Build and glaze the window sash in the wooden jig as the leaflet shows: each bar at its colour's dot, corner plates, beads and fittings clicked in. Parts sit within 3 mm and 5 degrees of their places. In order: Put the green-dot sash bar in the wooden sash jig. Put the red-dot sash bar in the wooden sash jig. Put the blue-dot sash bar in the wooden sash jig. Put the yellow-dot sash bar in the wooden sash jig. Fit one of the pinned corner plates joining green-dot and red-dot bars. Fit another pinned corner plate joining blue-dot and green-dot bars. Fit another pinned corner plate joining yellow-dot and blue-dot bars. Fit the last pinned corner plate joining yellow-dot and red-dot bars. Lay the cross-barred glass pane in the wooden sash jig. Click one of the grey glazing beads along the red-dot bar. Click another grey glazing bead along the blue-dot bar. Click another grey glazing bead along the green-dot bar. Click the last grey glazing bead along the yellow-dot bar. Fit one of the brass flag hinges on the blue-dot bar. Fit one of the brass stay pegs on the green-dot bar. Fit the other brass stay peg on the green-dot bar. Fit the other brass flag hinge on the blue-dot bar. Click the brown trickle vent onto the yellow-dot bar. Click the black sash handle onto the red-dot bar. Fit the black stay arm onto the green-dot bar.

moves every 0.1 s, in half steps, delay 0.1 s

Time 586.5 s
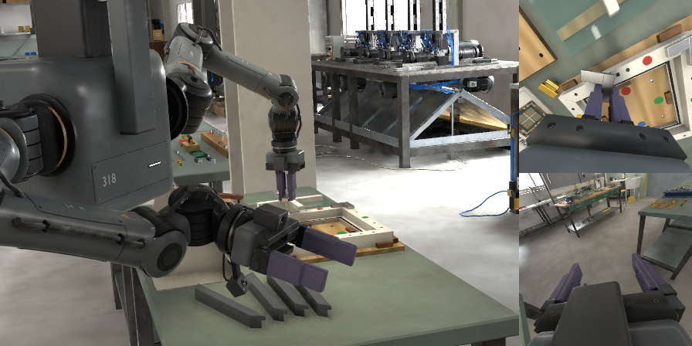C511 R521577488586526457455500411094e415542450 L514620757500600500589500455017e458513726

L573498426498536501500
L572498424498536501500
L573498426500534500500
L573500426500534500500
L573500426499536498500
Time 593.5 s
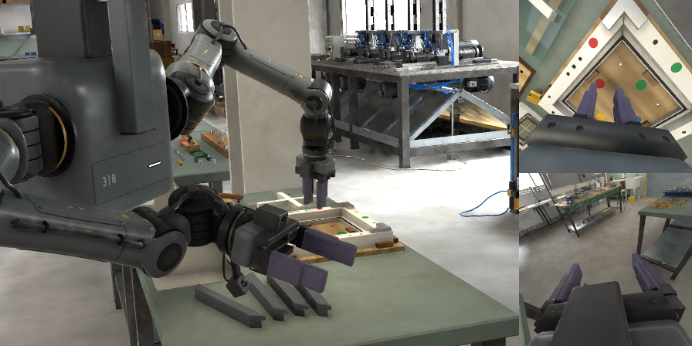C511 R521578488586526457455500410094e415542450 L526621749495598519576516438032e470512725

L429502585514468496500e463490500
L431502584513468495500e467492498
L431500584513468495500e469496499
L429500585515468494500e470500501
L429502585514470492500e469504502
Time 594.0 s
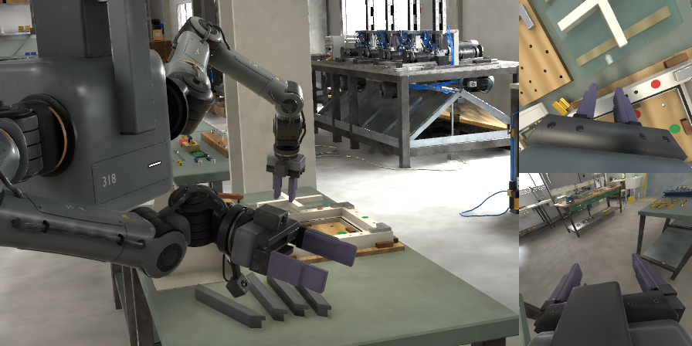C511 R521578488586526457455500410094e416542450 L505621775492595531593518469032e459510725

L430504582514470492500e471510503
L430502582514470492500
L431504584516470491500
L429504585515470489500
L431504584515470489500
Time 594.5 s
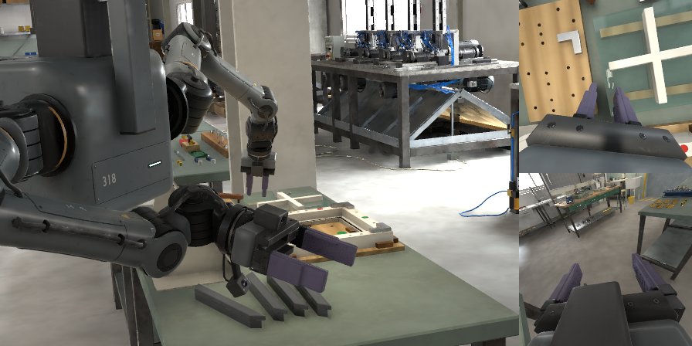C511 R521578488586526457455500410094e415542450 L487622796490591539599513497032e454513726

L431506581515470489500
L437510575515472489500e486538508
L446510566513478490500e489540509
L461508548509484492500e494530506
L476508530507490496500e498522504
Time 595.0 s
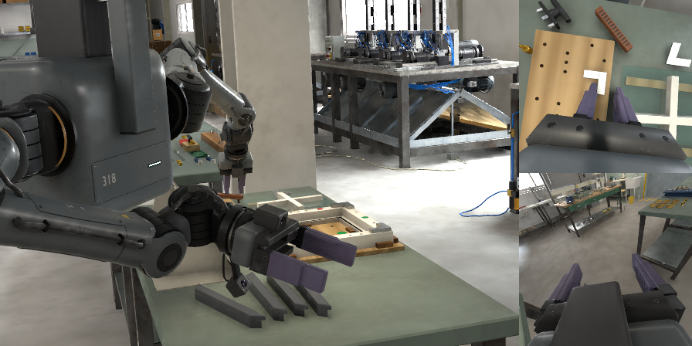C511 R521578488586526457455500410094e416542450 L470625818488587547597501524032e450523728

L490504515e501510502
Le500502500
L500500500500498500500
hold
L500500500500500500500
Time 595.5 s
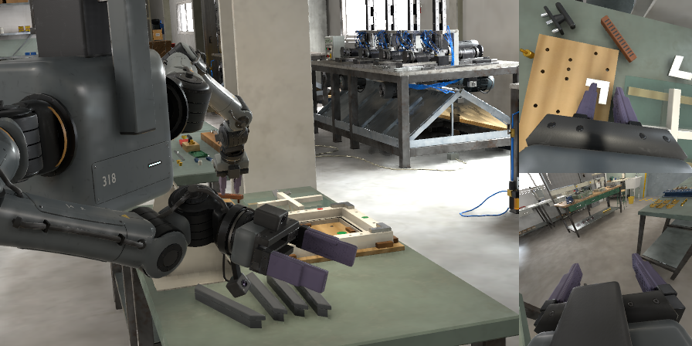C511 R521578488586526457455500411094e416542450 L468625820487587548597500526032e450525728

L500504500
L502520499
L502536499
L502538499
L502534499
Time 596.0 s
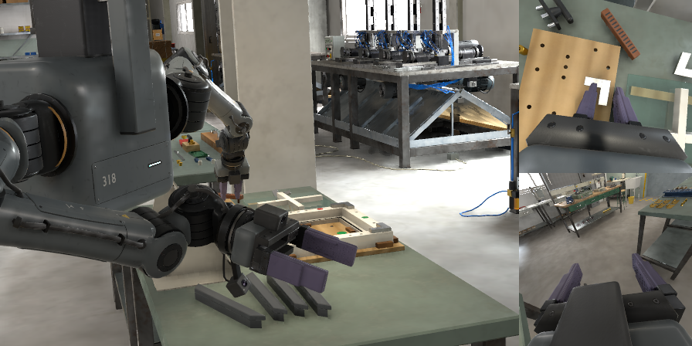C511 R521578488586526457455500411094e416542450 L468631820487587548597500526032e451529729

L502524499
L500514500
hold
L500502500
L500500500500502500468
hold
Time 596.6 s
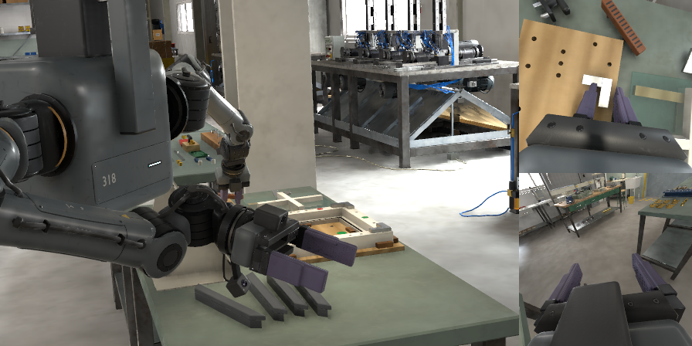C511 R521578488586526457455500411094e416542450 L469635820487587548597500526032e452532729

L500500500
hold
hold
hold
hold
L500484500
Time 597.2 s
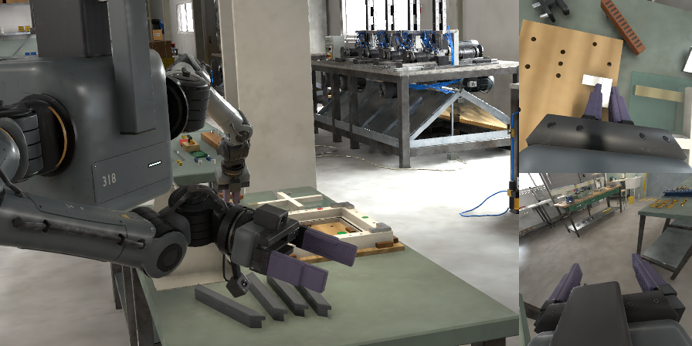C511 R521578488586526457455500411094e416542450 L469635820487586549597500525017e452532729

L500458500
L500446500
L500452500
L500470500
hold
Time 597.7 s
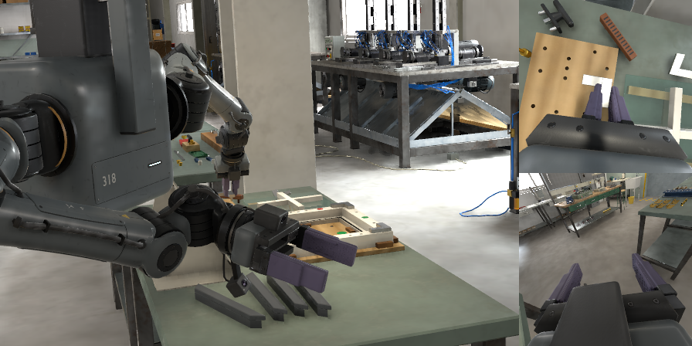C511 R521578488586526457455500411094e416542450 L469625820488587549597500525017e450525728

hold
L500500500
hold
L504494484496510505500
L511486459488524511500
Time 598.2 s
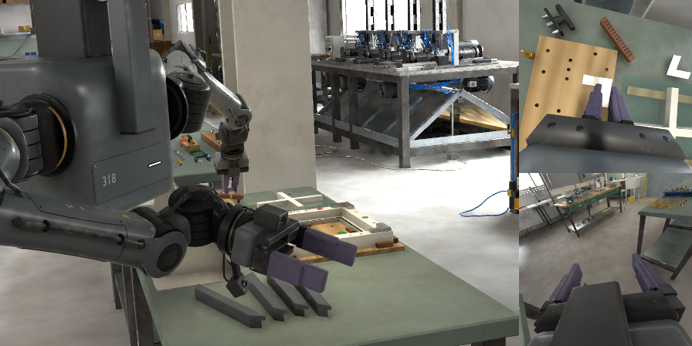C511 R521578488586526457455500411094e416542450 L469624819488587548597500524017e450524728

L517482437479538516500
L520484423475550517500e489448485
L522486418473554518500e490448483
L521488416473556518500
L524490414474558515500
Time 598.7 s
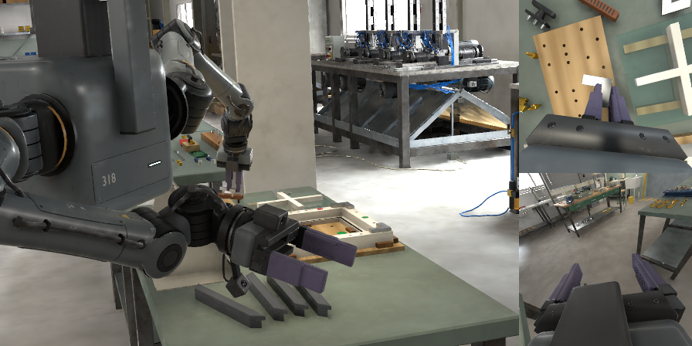C511 R521578488586526457455500411094e416541450 L473619800491593535597517481017e448511725

L524492414474558511500
L522494414475558510500
L522496414476560507500
L524496414475560505500
L523496415477560504500
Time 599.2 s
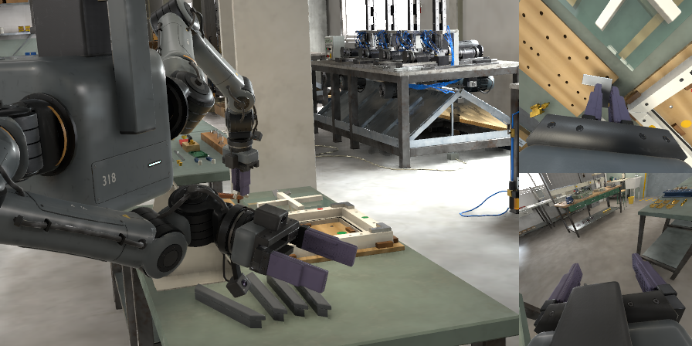C511 R521578488586526457455500411094e416541451 L480617774496599515565514425017e449497719

L523496415478560501500e500474484
L523496415478560499500
L524496414479560496500
L523496415480560493500
L523498415481560490500
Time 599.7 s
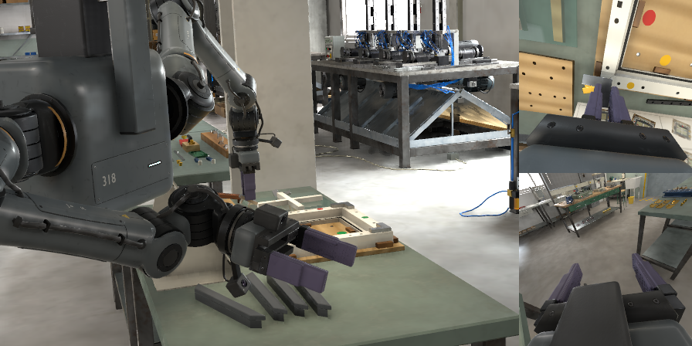C511 R521578488586526457455500411094e416542450 L486616753501600499519498402017e450491715

L521498416481560490500
L523500415481560488500
L524500414482560485500e499494494
L523500415484558484500e498496497
L521500416485558481500
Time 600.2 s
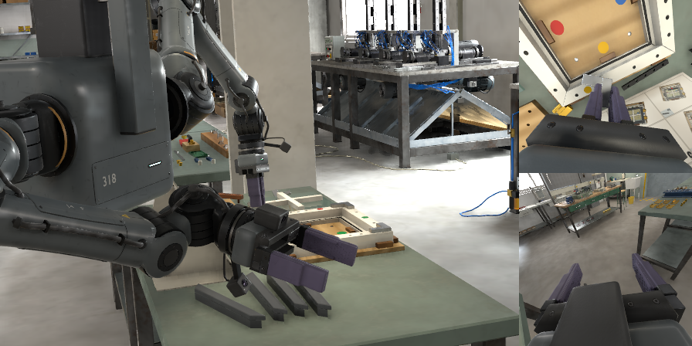C511 R522578488586526457455500411094e416542450 L492616730506598480461483409017e451487712

L524500417485558478500
L524502417484556477500
L521504416485556474500
L521508416487556473500
L520512419487552473500
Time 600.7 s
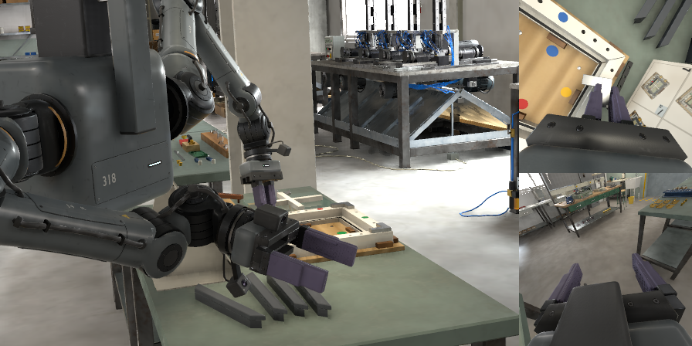C511 R521578488586526457455500411094e416542450 L498617706510592462417487446017e452486712

L520514426488546472500e507522517
L514518448492532479500e507524517
L507522475497516490500e511522515
L501516495
L500506500
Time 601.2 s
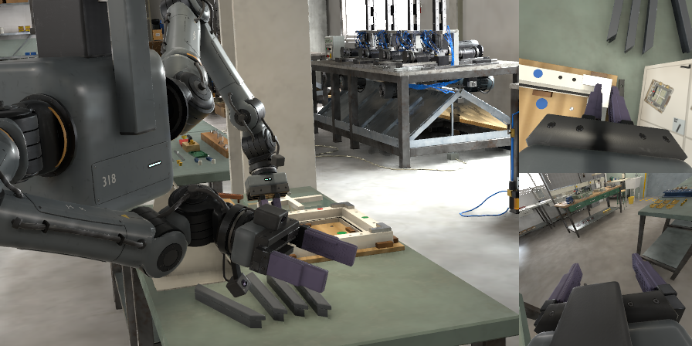C511 R522578488586526457455500411094e415542450 L501622692513587452403500475017e456492716

hold
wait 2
L500502500
L501506502
L501510502
L498512501498500501500
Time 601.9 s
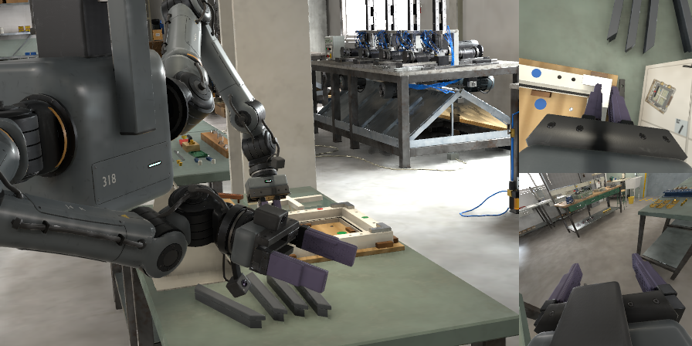C511 R521578488586526457455500411094e415542450 L501623692513587452403500474017e456493717

L498512501
L500510500
L500510500
L500512500
L500512500
